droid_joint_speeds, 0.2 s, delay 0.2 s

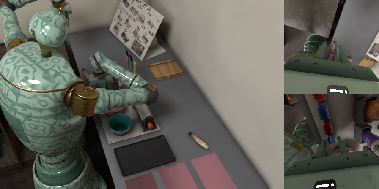R joints 79 21 -77 132 -153 137 173, 310 -55 60, -1 -1 -100, 89 -45 -1, 36. L joints 142 69 -104 119 -113 133 70, 383 327 263, 0 -1 -100, 93 -37 0, 36. Torso joints 273. Base. Camera -364 -979 1160, 52 49 -70, 69 -72 0

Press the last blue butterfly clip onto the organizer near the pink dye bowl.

[0.36, -0.07, 0.35, 0.02, 0.37, 0.30, -0.04, 0.45, 0.00, -0.01, 0.00, 0.00, 0.00, 0.00, 0.01, 0.67, 0.000, 0.000, 0.000, 0.00]
